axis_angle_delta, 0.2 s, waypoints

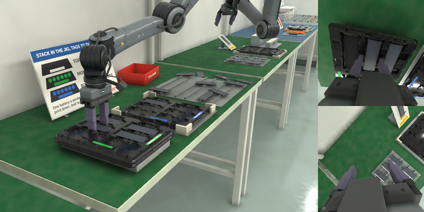R 427 -459 228, 41 -23 -88, -46 -89 2, 94. L 115 824 57, 0 0 -100, 17 -99 0, 46. Base. Camera -656 1433 481, 61 -71 -36, -76 -65 1

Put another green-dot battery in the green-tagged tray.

right position: 0.0 0.0 0.0
left position: 0.0 0.0 0.0; rotation: -0.28 0.59 -0.76 0.1; gripper: 5.2
base: 0.0 0.0 0.0
